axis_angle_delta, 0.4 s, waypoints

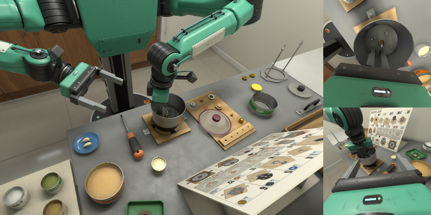R 507 -168 183, 63 73 -26, 76 -65 0, 110. L 539 -17 75, 0 0 -100, 85 -53 0, 15. Base. Camera 906 -230 550, -58 35 -74, 46 89 6

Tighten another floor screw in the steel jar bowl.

right position: 0.0 0.0 0.0
left position: 0.0 0.0 0.1; rotation: 0.00 0.00 1.00 52.9
base: 0.0 0.0 0.0
